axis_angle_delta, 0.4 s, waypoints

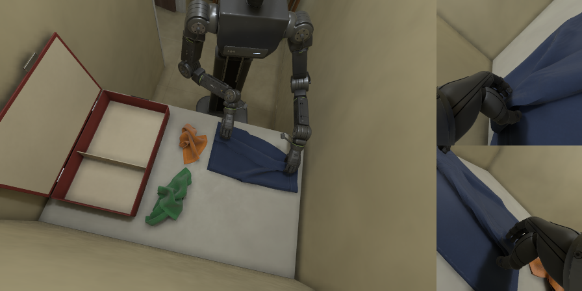R 386 -35 36, 25 -3 -97, 96 -12 25, 40, tips 13 13 105, 18 65 105, 3 65 105, -10 65 102, -23 68 92. L 555 268 34, 17 -2 -98, -97 15 -18, 40, tips 13 -13 104, 17 -66 105, 3 -66 105, -11 -66 102, -23 -67 92. Base. Camera 857 -193 1097, -35 9 -93, 0 99 10

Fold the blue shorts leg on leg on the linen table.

right position: 0.3 0.2 0.2; rotation: 0.18 0.83 0.52 1.1; gripper: 5.7; thumb: 0.0 -1.1 0.0; index: 0.0 1.1 0.0; middle: 0.0 1.1 0.0; ring: 0.0 1.2 0.0; little: 0.0 1.0 -0.1
left position: 0.0 -0.3 0.3; rotation: 0.10 0.75 -0.66 0.8; gripper: 5.8; thumb: 0.0 1.2 0.0; index: 0.0 -1.1 0.0; middle: 0.0 -1.1 0.0; ring: 0.0 -1.2 0.0; little: 0.1 -0.9 0.0
